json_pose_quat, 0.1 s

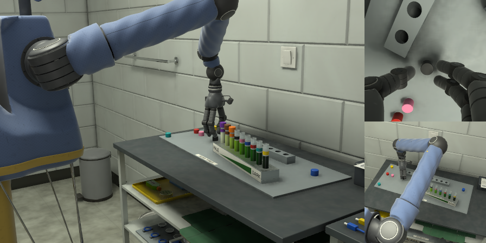R 817 -22 50, 0 0 -100, -93 -36 0, 34, tips 0 -29 176, 15 28 178, -15 27 178. Camera -297 -1522 523, 52 83 -22, 84 -54 -3
{"arm": {"position": [0.817, -0.022, 0.050], "rotation": [0.003, 0.824, -0.567, 0.000], "gripper": 0.034, "thumb": [0.000, -0.029, 0.176], "index": [0.015, 0.028, 0.178], "middle": [-0.015, 0.027, 0.178]}}

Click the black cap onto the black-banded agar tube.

{"arm": {"position": [0.817, -0.023, 0.037], "rotation": [0.002, 0.824, -0.567, 0.000], "gripper": 0.026, "thumb": [0.000, -0.026, 0.176], "index": [0.015, 0.024, 0.178], "middle": [-0.015, 0.022, 0.178]}}
